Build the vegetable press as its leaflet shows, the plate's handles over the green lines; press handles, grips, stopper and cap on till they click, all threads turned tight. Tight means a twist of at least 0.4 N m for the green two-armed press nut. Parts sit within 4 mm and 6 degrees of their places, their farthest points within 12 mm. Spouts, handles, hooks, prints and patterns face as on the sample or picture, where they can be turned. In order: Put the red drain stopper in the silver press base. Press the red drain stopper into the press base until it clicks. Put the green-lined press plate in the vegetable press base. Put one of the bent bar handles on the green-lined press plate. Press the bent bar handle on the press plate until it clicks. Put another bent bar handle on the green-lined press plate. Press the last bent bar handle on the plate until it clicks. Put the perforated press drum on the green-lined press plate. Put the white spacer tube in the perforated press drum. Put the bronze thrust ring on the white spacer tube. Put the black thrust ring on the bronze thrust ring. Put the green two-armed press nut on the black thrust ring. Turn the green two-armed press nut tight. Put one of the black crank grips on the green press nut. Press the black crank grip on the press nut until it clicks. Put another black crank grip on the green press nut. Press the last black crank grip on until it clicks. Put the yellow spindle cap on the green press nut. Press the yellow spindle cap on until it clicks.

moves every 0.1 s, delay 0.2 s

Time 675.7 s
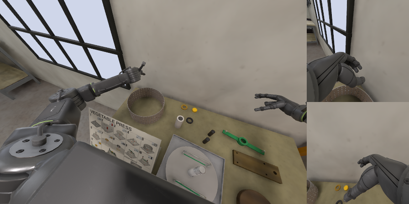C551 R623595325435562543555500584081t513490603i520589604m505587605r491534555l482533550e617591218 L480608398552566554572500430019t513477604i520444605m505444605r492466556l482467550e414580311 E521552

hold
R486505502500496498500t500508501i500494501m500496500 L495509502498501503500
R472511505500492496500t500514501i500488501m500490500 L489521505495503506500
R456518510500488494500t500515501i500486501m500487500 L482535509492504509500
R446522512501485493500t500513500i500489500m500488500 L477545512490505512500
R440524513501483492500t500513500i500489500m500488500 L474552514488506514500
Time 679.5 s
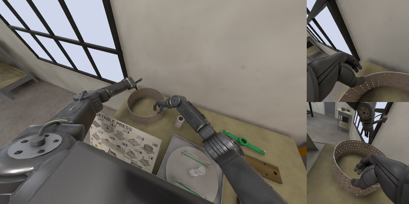C551 R506653348470593478440500580020t513524604i520556605m505556605r492534556l483533550e563600273 L461653408530593522560500420019t513477604i520444605m505444605r492466556l482467550e430587315 E521552

R501499498
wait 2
R502506499e498496503 L502505497
R503512499e497495505 L504510497
R503516499e495495505 L504515497
R503516498t500503500i500498500m500497500e494497504 L503515498t500498500i500502500m500502500
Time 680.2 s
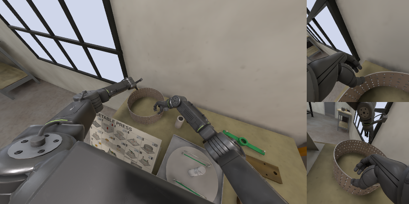C551 R506653348470593478440500580020t513524604i520556605m505556605r492534556l483533550e564600273 L461653408530593522560500420019t513477604i520444605m505444605r492466556l482467550e430587315 E521552

R502516498t500505500i500496500m500495500e491497504 L501515498t500496500i500504500m500504500
R501515498t500505500m500495500e490497504 L500513498t500496500
R501510498t500505500i500496500m500495500 L500509498t500496500i500504500m500504500
Rt500504500i500496500m500495500 Lt500496500i500504500m500504500
Rt500504500i500496500m500495500 Lt500496500i500504500m500504500
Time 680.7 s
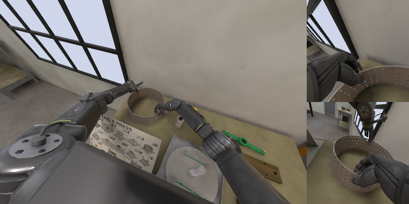C551 R507661348470593478440500580011t513528604i520552605m505551605r492534556l483533550e562599274 L462661407530593522559499420012t513473604i520448605m505448605r492466556l482467550e435589314 E521552

Rt500504500i500496500m500494500 Lt500496500i500504500m500504500
R500499498t500505500i500496500m500494500 Lt500496500i500504500m500504500
Rt499500500i500496500 Lt499496500i500505500m500504500
Ri500495500m500500499 Lt499498500i500505500m500505500
Rt501508497i499497499m500495497 Lt500494498i499502499m500502499
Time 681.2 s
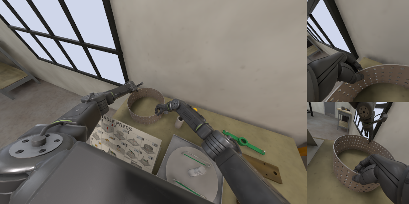C551 R507662348470593478440500580001t513532605i520546605m505544606r492534556l483533550e561598274 L462662408530593522559500420001t513468605i520454605m505454605r492466556l482467550e436590315 E521552

Rt503523491i498493496m499489494r500500498l500500499 Lt502480491i497507496m499508495r500500498l500500498
Rt505534482i497487493m498484491l500500498 Lt505469482i496513493m498513491l501500498
Rt505536479i497485492m498482489r500500497 Lt505467480i497515492m498515490r500500497
Rl500500498 Li497516492m498516490l501500498
Rr500500498l501500498 Lr500500498
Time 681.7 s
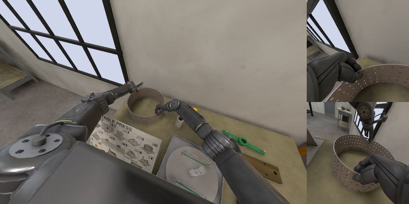C551 R507662348470593478440500580000t513534604i522544605m505543606r492534554l482533549e561598274 L462662407530593522559500420000t513465604i518456605m506456605r492466554l482467549e436590314 E521552

Rt505534479m498482488r500500498 Lr500500498l500500498
Rr500500498l500500498 Li497515492r500500498l500500498
hold
Rm498481488r500500498l500500498 Lr500500498l500499498
hold
Rr500501498l500501498
Lr500499498l500499499
hold
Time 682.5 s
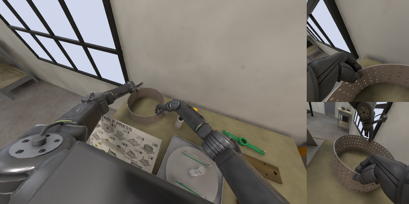C551 R507662348470593478440500580000t512535604i517544605m505544606r492534549l482534544e561598274 L462662407530593522560500420000t513465604i520457605m505456605r492466549l482466544e436590314 E521552

R501495497 L500495498
R501490497r500501499l500501499 L500489498
R501485498e510494503 L500484498
R500480498e512491505 L500478497
R501475496e515489505 L500473496i496514493r500499499l500499499
R501466496 L500465496
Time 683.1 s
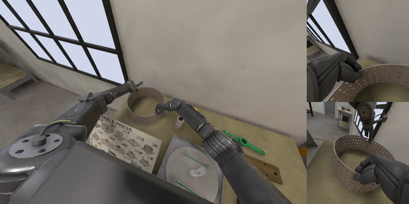C552 R507659348470593478440500580000t512535604i517544605m505544606r492535548l482535542e563598273 L462660407530593521560499420000t513465604i520457605m505456605r492465548l482465544e434589313 E521552

R502458497 L500457497
R501450498 L500449498e482479504
R502445498 L501444498e483477505
R504442498 L502440498e485476506
R505441496499502500500 L507439499500502500500e490478506
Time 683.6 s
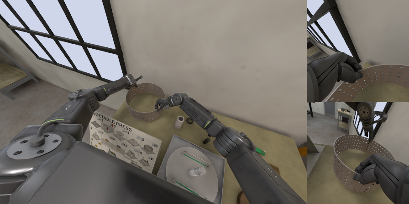C552 R507647348470593479440499580000t512535604i517544605m505544606r492535547l482535542e571594274 L462647407530593522560500420000t513465604i520457605m505456605r492465547l482464543e427585314 E521552

R505441494499505500500 L514438502501505500500e497479508
R506441493500507500500 L520439505501508500500e505479511
R507442493500509500500 L526440508500510500500e512479512
R508444493500510500500t506533480m498480487r499501499 L529442508500511500500e517480514
R508446493500511500500 L531443509500511500500e521480514
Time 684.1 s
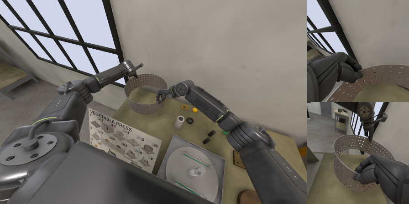C552 R509622347469593480445500583000t512535604i517544605m505544606r492535547l482535542e580586276 L467622408531593520555500417000t513465604i520457605m505456604r492465547l482464543e422575316 E521552

R508451494500510500500 L530448507501510499500e521482513
R507457494500509500500 L525454506501508499500e521482513
R505468495 L519466503501506500500
R503480496 L511478501
L504488499500502500500
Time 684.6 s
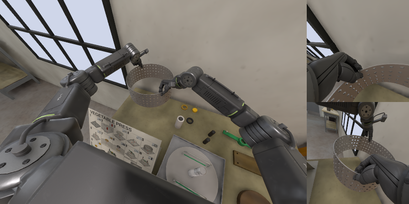C552 R511603346467593485457500590000t512535604i517544605m505544606r491536547l481535542e587577277 L478603412534593516543500410000t513465604i520457605m505456604r492465547l482464543e428568321 E521552

R501496497500501500500
R501497497
hold
hold
hold
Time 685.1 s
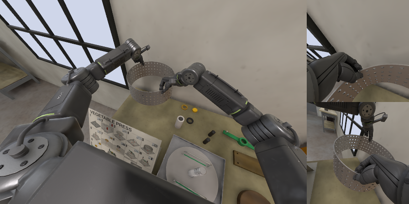C552 R511600346466593485459500591000t512535604i517544605m505544606r491536547l481535542e588575277 L480600413534593515541499409000t513465604i520457605m505456604r492465547l482464543e430565322 E521552

B498499499
B494495495
B487488490
B480482484
B474477479
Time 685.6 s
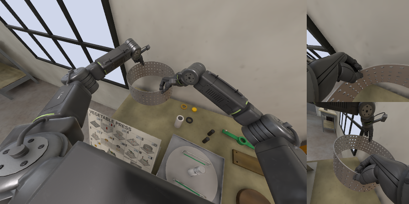C552 R512600345467593485459500591000t512535604i517544605m505544606r491536547l481535542e588575277 L480600412534593514541499409000t513465604i520457605m505456604r492465547l482464543e430565321 E521552

R504496492 B468472475
B462467471
B457464467
Rt505532481m498479486 B454461464
B451458462
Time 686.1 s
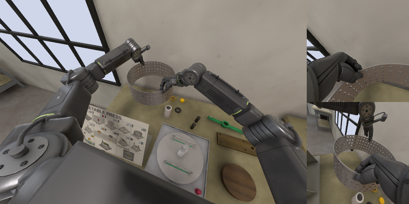C552 R512600345466593485459500591000t512535604i517544605m505544606r491536547l481535542e588575276 L480599412534593515541500409000t513465604i520457605m505456604r492465547l482464543e429565321 E521552

B449456460
B447455459
B446455458
B447456459
B449458461
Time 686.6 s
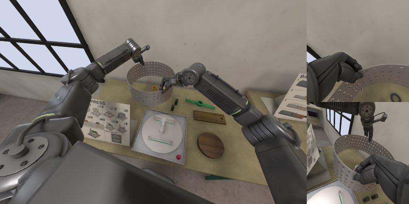C552 R511600345466593485459500591000t512535604i517544605m505544606r491536547l481535542e588575277 L480600412534593515541500409000t513465604i520457605m505456604r492465547l482464543e429565321 E521552

B452459463
B455462465
B460466468
B465470472
Lt506468481m498516490r499499500 B470474476
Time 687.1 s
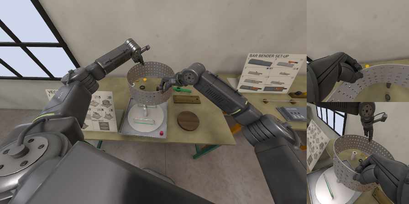C551 R511600346466593485459499591000t512535604i517544605m505544606r491536547l481535542e585576282 L480599413534593515541500409000t513465604i520457605m505456604r492465547l482464543e427566324 E521552

B476479481
B483485487
B490491492
Ri499486493m498479485
hold
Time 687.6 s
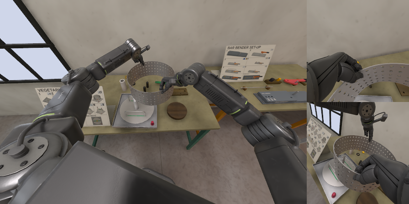C551 R511600346466593486459499591000t512535604i517544605m505544606r491536547l481535542e586576280 L480599414534593515541500409000t513465604i520457605m506456605r491464547l482464543e429566324 E521552

hold
Ri498488494
hold
hold
Ri497490495
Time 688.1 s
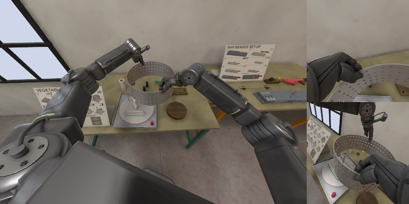C552 R511600346466593485459500591000t512535604i520544605m505544606r491536547l481535542e588576276 L480600413534593515541499409000t513465604i520457605m506456605r491464547l482464543e430565321 E521552

hold
hold
R493497497500498500500i497488495 L489497494500498500500m498517489
R486497495500496500500 L477496490500496500500
R476497493500494501500 L461497485500494501500
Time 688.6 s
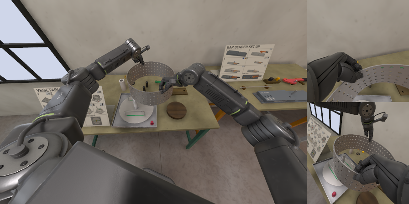C552 R511600346466593485459500591000t512535604i520545605m505544606r491536547l481535542e587576277 L480600413534593515541500409000t513465604i520457605m506456605r491464547l482464543e430565322 E521552

R468497493499493501500i498487493 L450497483499493501500
R463498493499492501500 L442498481499491501500
R461500494499491501500i497489495 L439500480499490501500
R463505494499490501500i496494497 L439505480499490501500
R467511495499489502500t504533480i496492497 L444512480499490501500
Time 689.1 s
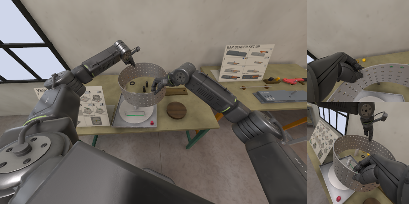C552 R500600344467593481451500587000t513535604i523544604m505543606r491536547l481535542e581576281 L462600408532593517550499413000t513465604i520457605m505456605r491464547l482464543e418566317 E521552

R473521495i497489494 L457521483499493501500
R480529495 L471528488e487503490
R488535496 L484534492499498501500
R495538497t506533481i498487494 L493537495
R499539497 L498539496
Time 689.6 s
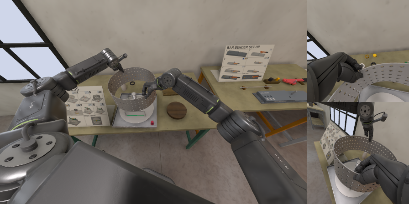C552 R488609343468592476441501581000t511535604i518544604m505544606r491536547l481535542e571579283 L443609402529594519558499419000t513465604i520457605m505456605r491464547l482464543e406566308 E521552

R501540497i500484492e494511496 L501539497
R501540497t507533480i501482491m499480486e496504499 L500540496
R501540497i500484491e496499502 L500540496
R502540497t506534480i499487494e495497503 L500539496
R502539498i498491495e490502502 L500538497
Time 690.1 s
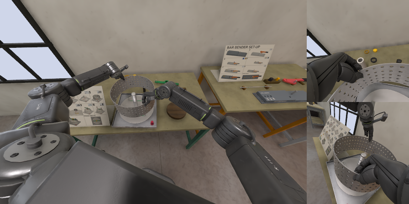C552 R487627343468592476441500581000t512534604i518543604m505543605r491536547l481535542e568585281 L442627402528594519559499419000t513465604i520457605m505456605r491464547l482464543e407571307 E521552

R503535498i498492496e489506499 L500534497
R502529498i498490495e486510498 L501529497
R501518497e489507498 L501518497
R501508497i497491496e492504499
Re495501501
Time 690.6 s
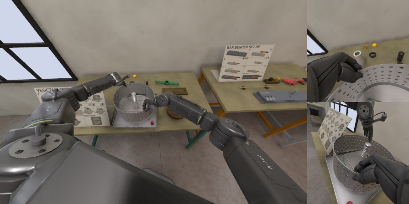C552 R487643343468592476441501581000t512534604i521544604m505543606r491536547l481535542e566587280 L442643402528594519559499419000t513465604i520457605m505456605r491464547l482464543e411578308 E521552

hold
hold
Ri498489495
hold
Ri498490496
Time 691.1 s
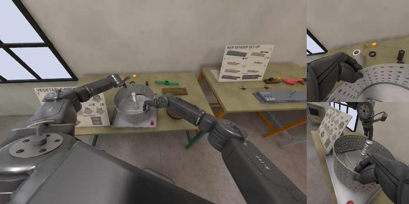C552 R487645343468592476441500581000t512535604i519544604m505543606r491536547l481535542e564588280 L442645402528594519559499419000t513465604i520457605m505456605r491464547l482464543e412579308 E521552

Ri497492497
hold
hold
hold
Ri497491496
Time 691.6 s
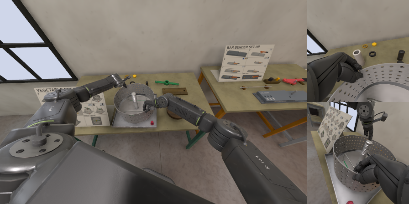C552 R487645343468592476441500581000t513534605i521544605m505543606r491536547l481535542e564588280 L442645402528594519559499419000t513465604i520457605m505456605r491464547l482464543e412579308 E521552

L501496496
hold
Ri497490495
hold
hold
